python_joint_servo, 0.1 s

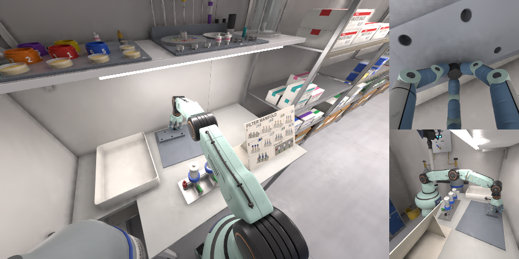R joints 7 71 34 11 60 -46, 749 -48 49, 21 13 -97, 80 55 25, 19, tips 0 -17 147, 16 10 147, -15 9 148. Torso joints 318. Base. Camera 40 170 724, 63 -35 -69, -48 -87 0
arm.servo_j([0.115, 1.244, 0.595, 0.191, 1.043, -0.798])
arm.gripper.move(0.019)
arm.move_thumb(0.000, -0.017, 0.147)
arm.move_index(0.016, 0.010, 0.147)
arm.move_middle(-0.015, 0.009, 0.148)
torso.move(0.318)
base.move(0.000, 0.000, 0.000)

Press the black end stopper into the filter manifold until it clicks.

arm.servo_j([0.115, 1.245, 0.595, 0.193, 1.041, -0.800])
arm.gripper.move(0.004)
arm.move_thumb(0.000, 0.007, 0.130)
arm.move_index(-0.015, -0.009, 0.122)
arm.move_middle(0.016, -0.009, 0.122)
